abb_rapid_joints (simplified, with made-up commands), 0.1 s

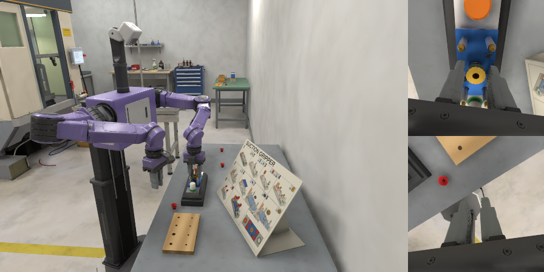R joints 136 72 39 130 -57 -91 -96, 388 -279 162, 0 0 -100, -10 -99 0, 18. L joints 86 12 80 92 -66 -95 26, 444 -40 89, 0 0 -100, 99 12 0, 34. Torso joints 820. Base. Camera 913 -1056 689, -36 87 -34, 93 37 -2
T_ROB_R: MoveAbsJ [135.9,71.7,38.7,129.9,-57.0,-91.4,-95.6], v10, fine, tool0;
T_ROB_R: g_MoveTo 17.6;
T_ROB_L: MoveAbsJ [85.9,12.3,80.5,91.7,-65.7,-95.4,26.0], v10, fine, tool0;
T_ROB_L: g_MoveTo 33.9;
Set_torso [819.8];
Set_base [0.0,0.0,0.0];

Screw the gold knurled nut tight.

T_ROB_R: MoveAbsJ [136.0,71.7,38.7,129.9,-56.9,-91.5,-95.5], v10, fine, tool0;
T_ROB_L: MoveAbsJ [89.6,11.6,76.8,91.3,-63.1,-91.4,56.5], v150, fine, tool0;
Set_base [0.2,0.0,0.0];
